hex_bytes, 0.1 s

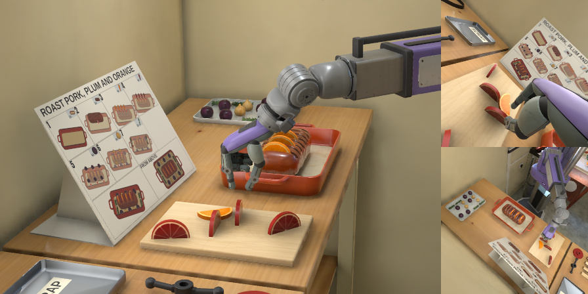R 28 560 1366, 0 100 0, -99 0 14, 5, tips 15 31 122, 15 64 122, 7 36 87, -9 32 78, -18 32 70. Base. Camera 648, -1 33 94, 100 2 0

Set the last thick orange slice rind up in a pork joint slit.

808802810800800800F0E80080080080180D801800800800800800800800800800800800800
